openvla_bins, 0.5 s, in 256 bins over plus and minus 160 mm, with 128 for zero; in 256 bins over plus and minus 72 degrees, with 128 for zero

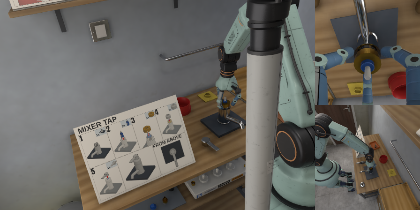R 323 -10 1112, 10 82 56, -97 -4 23, 55, tips 0 -35 146, 31 17 147, -30 18 147. Base. Camera 777, -11 -82 -56

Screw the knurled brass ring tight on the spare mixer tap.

128 128 128 121 76 92 52 128 133 128 124 126 128 131 126 128 128 128 128
